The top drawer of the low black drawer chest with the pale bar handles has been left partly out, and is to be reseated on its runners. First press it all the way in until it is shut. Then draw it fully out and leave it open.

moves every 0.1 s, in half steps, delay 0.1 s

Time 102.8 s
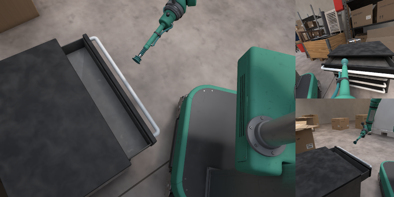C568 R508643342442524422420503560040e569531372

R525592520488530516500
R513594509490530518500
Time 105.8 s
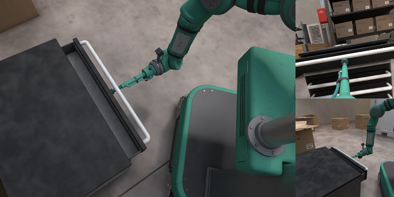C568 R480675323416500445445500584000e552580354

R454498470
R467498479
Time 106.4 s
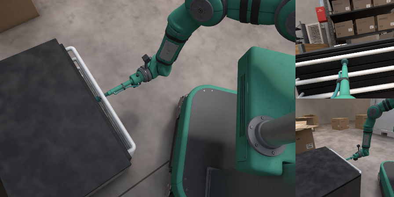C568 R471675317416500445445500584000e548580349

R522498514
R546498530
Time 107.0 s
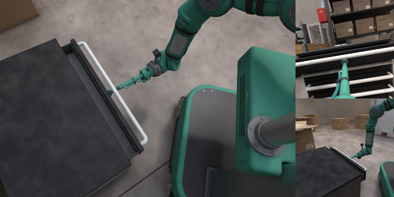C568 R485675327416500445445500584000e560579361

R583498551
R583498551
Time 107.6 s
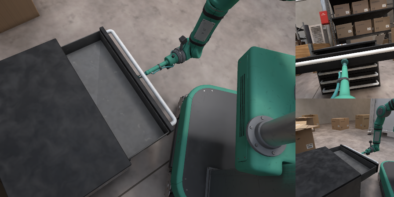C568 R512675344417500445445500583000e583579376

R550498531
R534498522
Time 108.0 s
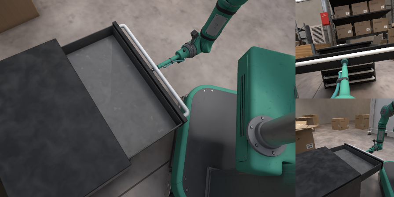C568 R521675350416500445445500584000e590579379

R509498505
hold
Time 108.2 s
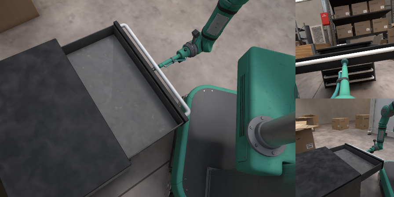C568 R521675350416500445445500584000e590579379

R507498504
R507498504500500500530
R503498503
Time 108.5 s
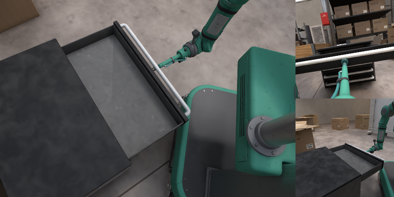C568 R521675350416500445445500584000e590579380

R502498501
R503498503
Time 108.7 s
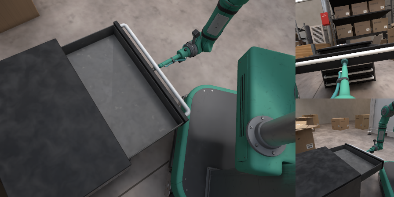C568 R521675350416500445445500584040e590579380

R506498502
R509498505
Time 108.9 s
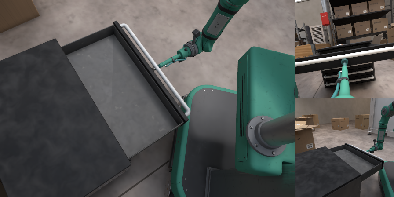C568 R522675351416500445445500584040e591580380

R515498508
R534498519
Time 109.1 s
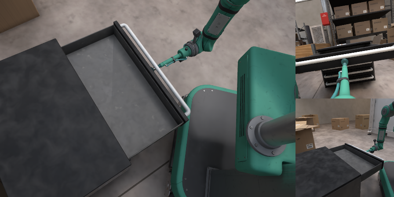C568 R523675352416500445445500584040e592580380

R552496532501500498500
R565494541505500494500
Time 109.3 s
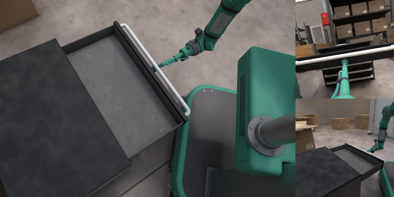C568 R527675354416500445445500584040e597579382

R571492544508498488500
R565486541508498485500
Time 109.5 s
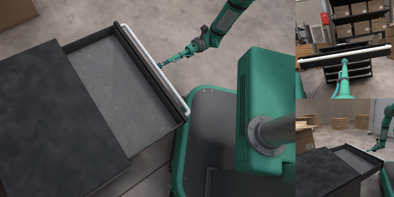C568 R535675359416504446446500584040e604575385

R556480536509498487500
R541478526509498487500
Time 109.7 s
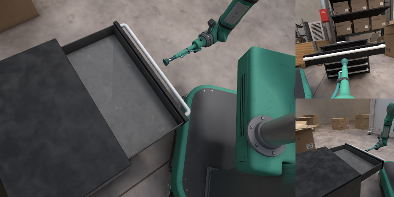C568 R542673364417511446445500584040e609569387

R528476517509500487500
R515480508509498487500
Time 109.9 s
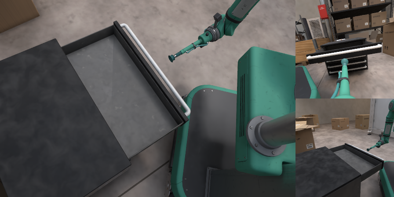C568 R545671366417515446445500584040e611566387

R507486504506498490500
hold
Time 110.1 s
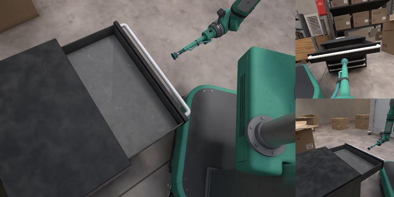C568 R547669367418522447445500584040e612557388

R500496500501500498500
R500498500
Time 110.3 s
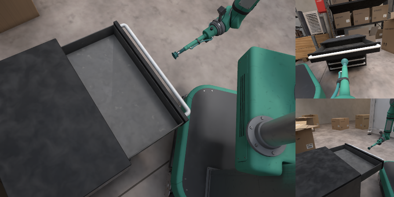C568 R547669367419524447445500584040e612556388

hold
hold
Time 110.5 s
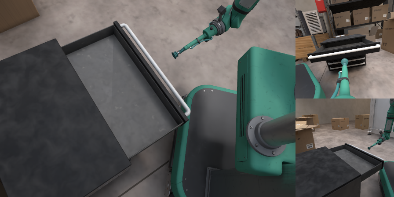C568 R547669367419524447445500584040e612556388

hold
hold
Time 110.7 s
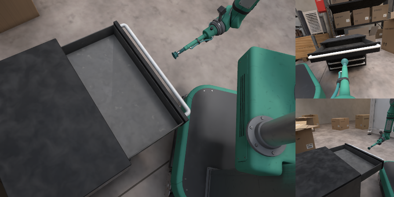C568 R547669367419524447445500584040e612556388

hold
hold
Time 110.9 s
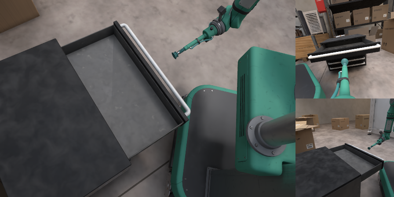C568 R547669367419524447445500584040e612556388

hold
hold
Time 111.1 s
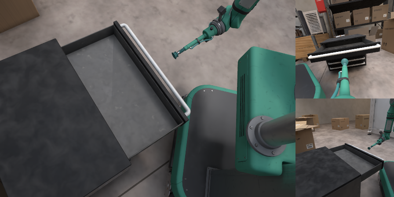C568 R547669367419524447445500584040e612556388

hold
hold
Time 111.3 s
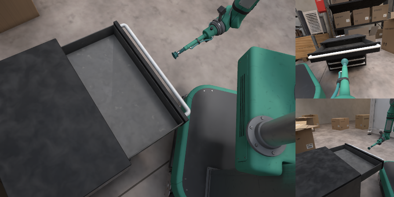C568 R547669367419524447445500584040e612556388

done
